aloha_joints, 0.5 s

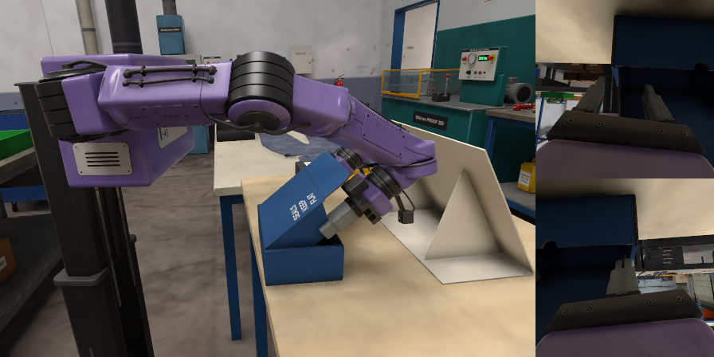R joints 96 12 50 56 15 -142 -108, 466 -161 107, -77 -11 -63, 23 -97 -11, 2. L joints 90 9 64 59 9 -125 -94, 436 36 106, -77 -11 -63, 5 -99 11, 66. Torso joints 830. Base. Camera 397 -769 413, -7 95 -31, 100 6 -4
[1.579, 0.163, 1.114, 1.028, 0.151, -2.181, -1.635, 0.70, 1.677, 0.216, 0.876, 0.969, 0.268, -2.476, -1.891, 0.03, 0.830, 0.000, 0.000, 0.000]

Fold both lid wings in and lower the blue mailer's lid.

[1.607, 0.152, 1.096, 0.976, 0.109, -2.165, -1.617, 0.94, 1.676, 0.214, 0.874, 0.965, 0.275, -2.483, -1.890, 0.05, 0.830, 0.000, 0.000, 0.000]
